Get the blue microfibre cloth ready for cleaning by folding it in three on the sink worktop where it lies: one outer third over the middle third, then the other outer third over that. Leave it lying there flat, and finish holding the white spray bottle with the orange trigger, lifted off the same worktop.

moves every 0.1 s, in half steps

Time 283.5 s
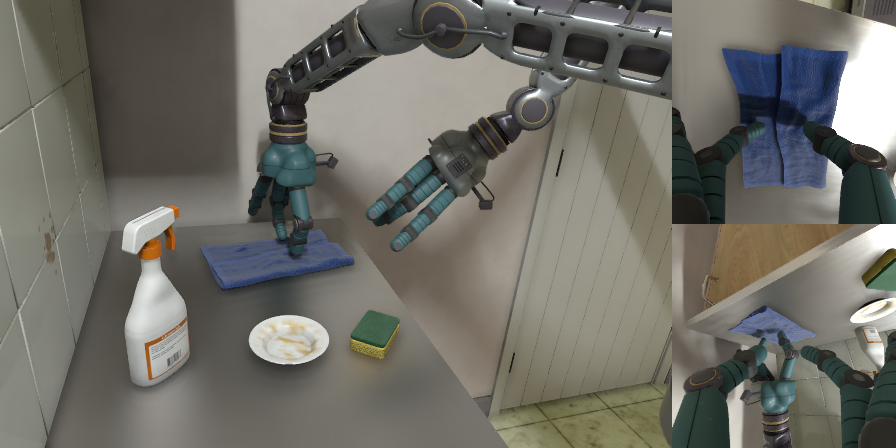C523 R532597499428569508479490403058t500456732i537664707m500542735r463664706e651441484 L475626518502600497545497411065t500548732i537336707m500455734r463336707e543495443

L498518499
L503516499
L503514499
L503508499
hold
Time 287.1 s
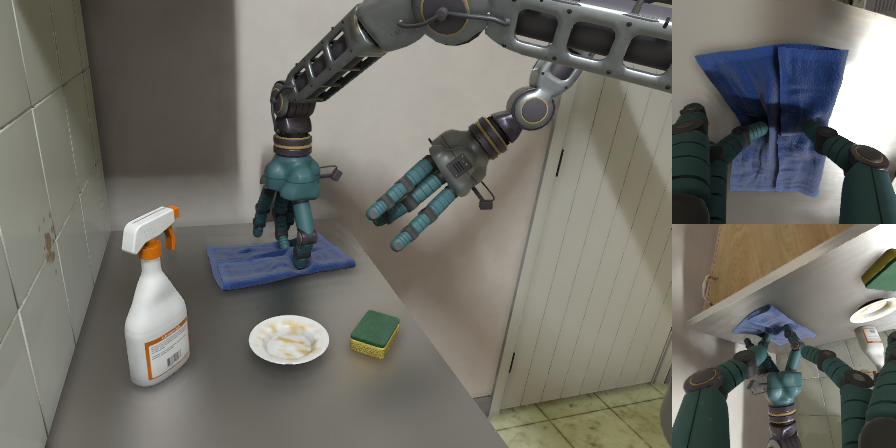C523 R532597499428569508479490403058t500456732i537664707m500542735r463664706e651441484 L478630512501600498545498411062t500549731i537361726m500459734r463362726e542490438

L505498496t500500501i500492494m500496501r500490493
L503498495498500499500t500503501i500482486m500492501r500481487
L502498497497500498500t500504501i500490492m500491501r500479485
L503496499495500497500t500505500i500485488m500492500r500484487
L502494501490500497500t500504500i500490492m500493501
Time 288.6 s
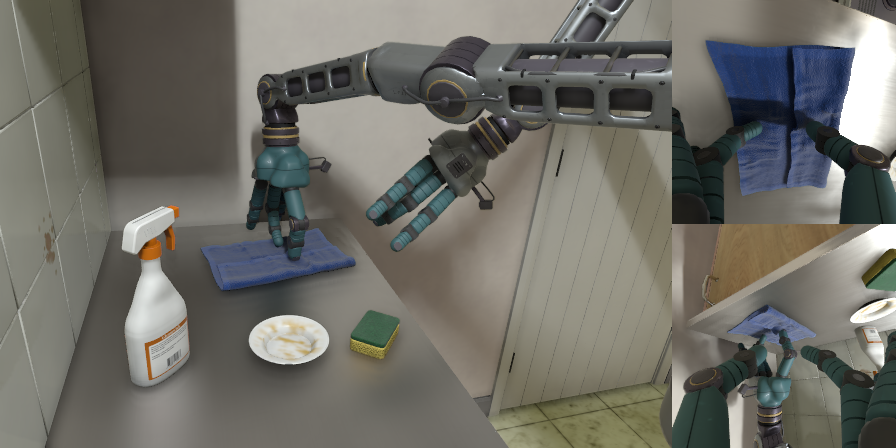C523 R532597499428569508479490403058t500456732i537664707m500542735r463664706e651441484 L474629519507599488545486412076t500553732i537336707m500449735r463343713e551521456

Lr500496496
Lr500496496
Lr500496496
Lr500495496
hold
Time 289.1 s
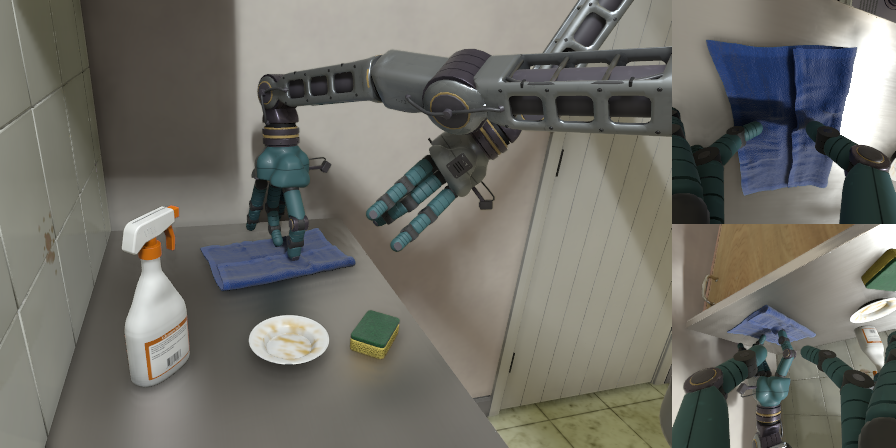C523 R532597499428569508479490403058t500456732i537664707m500542735r463664706e651441484 L474629519506599487545486412075t500553732i537336707m500450735r463346716e553526458

L511496493500500500500r500493494e500502500
L509490492502500501500r500494494e479456481
L513480489503500502500r500494494e462406462
L514466483507500504500m500496501
L511456485510500503500t500498500m500501500r500493494
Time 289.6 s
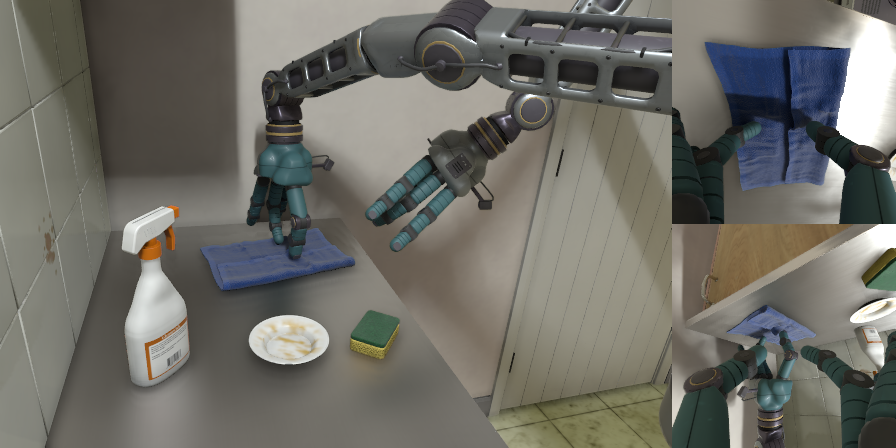C523 R531597499428569508479490403058t500456732i537664707m500542735r463664706e651441484 L475626517504599490545489411078t500553732i537336707m500447735r463342712e547507450

R496500502498500499500 L499458490511492504500t500495500m500508499
R484506507495502497500 L486470496512480503500m500511499
R470514515491502495500 L471480497514466504500t500495500m500506499
R462520517491504492500 L463482497519456504500t500495500m500505500
R457518519491504492500 L455480497521452503500t500497499m500505499
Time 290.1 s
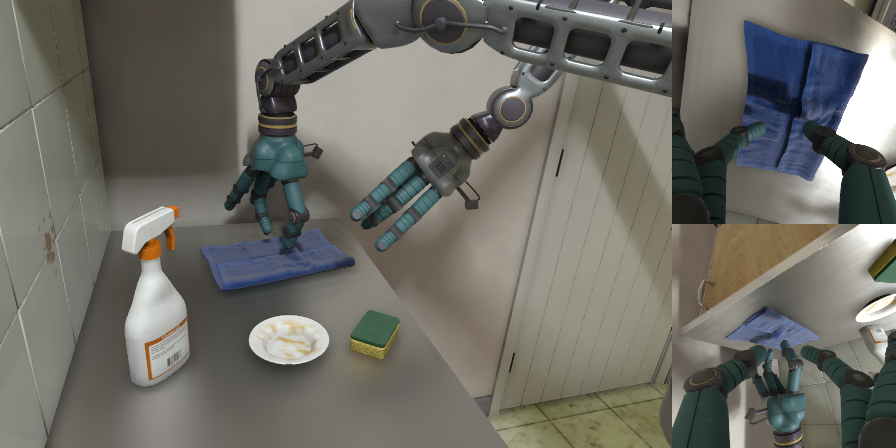C523 R524602501432573505477485404058t500456732i537664707m500542735r463664706e650446488 L468620517500600503567502426062t500547732i537336707m500457734r463336707e542493440

R457516514488504493500 L458480497522450501500t500488497i500504504m500520495r500504503
R458514517490504494500 L458484497521450500500t500498500i500501500m500502500r500501500
R460518521490504494500 L459488499523452500500i500500499m500495502r500499499
R457518519490504494500 L457494498524452498500i500495495
R459520520488504493500 L456496496524452495500i500496497
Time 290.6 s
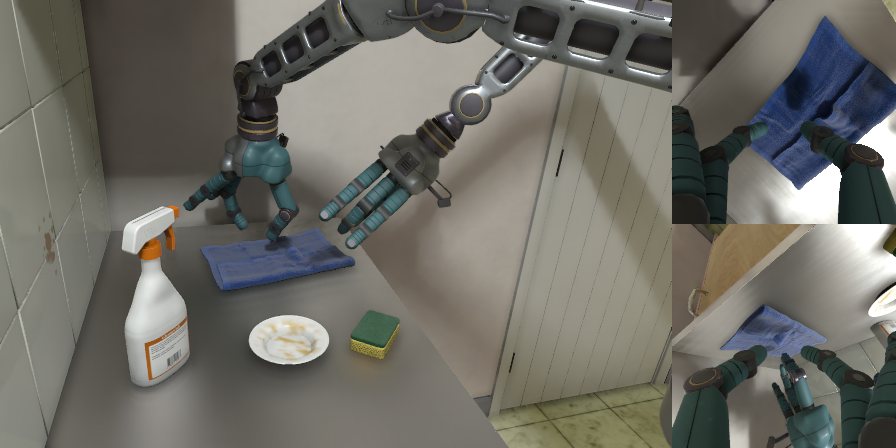C523 R512608506438578500472478407058t500456732i537664707m500542735r463664706e646459496 L456618518495598521593512464056t500544732i537341712m500459735r463336707e538489431

R458520517488504493500 L458498497525452493500
R457522519490504494500 L457500498525454493500i500495495
R457524519490504494500 L457504498526454492500i500497497
R458524517491504495500 L459508499527456490500
R465524517491504495500 L463510497524460491500
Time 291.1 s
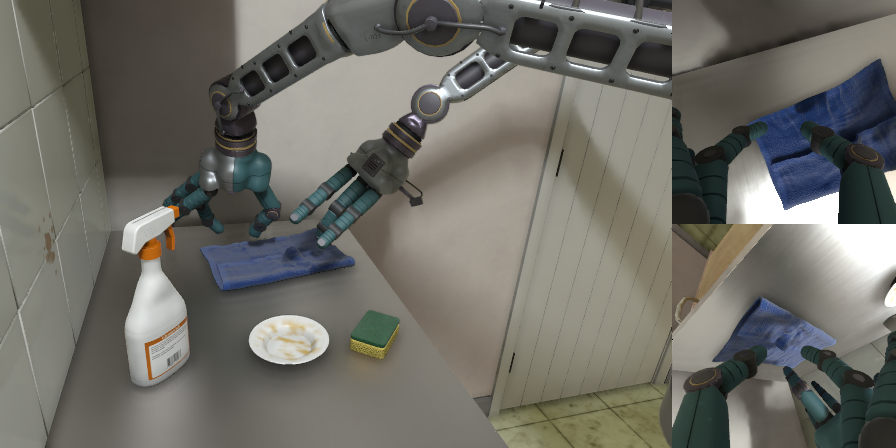C523 R501615511445583494467472410058t500456732i537664707m500542735r463664706e641477502 L443620518491592538599507508057t500544732i537336707m500459735r463336707e534493423

R470522513492504498500 L470506496520468493500
R478516510496504500500 L479502500515476495500
R487512506497504501500 L487500499512482495500
R493520500499502502500 L496498500
R500534500 L500498496503498499500
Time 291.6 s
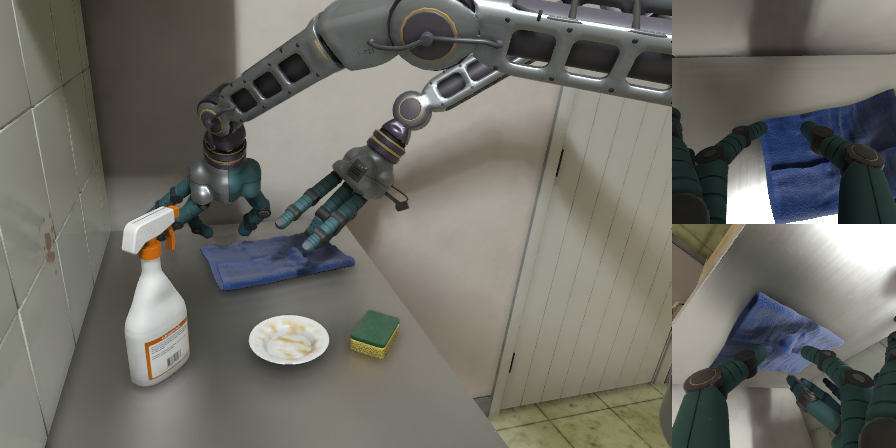C523 R496621513447584492464469412058t500456732i537664707m500542735r463664706e638489502 L438621518488588545597500525057t500544732i537336707m500459735r463336707e532497419

R503536499
R502526501 L504496498
R503514499 L504494500
R505506499
R510504499t500499501
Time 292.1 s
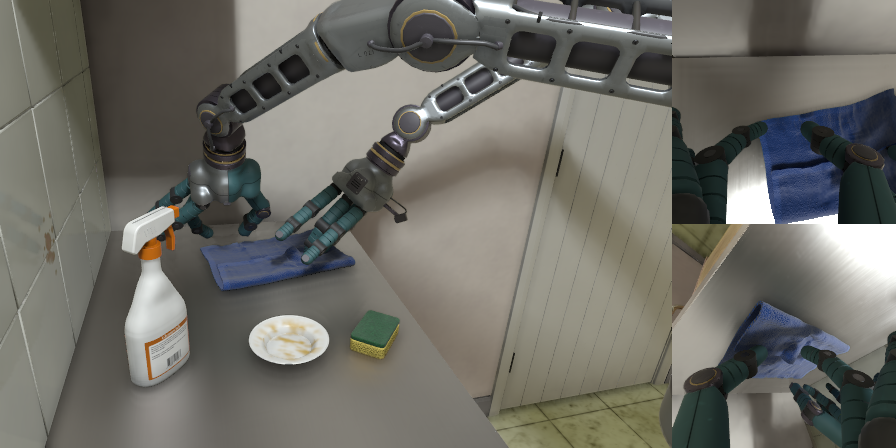C523 R496627513446584492464469412057t500457731i537664707m500542735r463664706e637493502 L438621518489588545597500525057t500544732i537336707m500459735r463336707e532497419

R513502501
R517502503
R520502505t500497501
R520500505t500496501
R518500506
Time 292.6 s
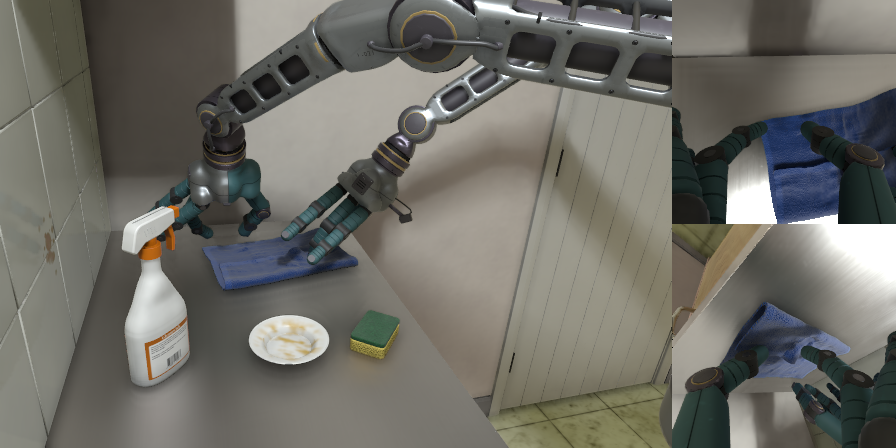C523 R499627514445584493464469412055t500458731i537664707m500542735r463664706e638491504 L438622518489588545597500525057t500544732i537336707m500459735r463336707e532497419

R512494503t500495501
R508486502t500495501
R505472507t500495501
R501460514t500496501
R496458523504500498500t500499500
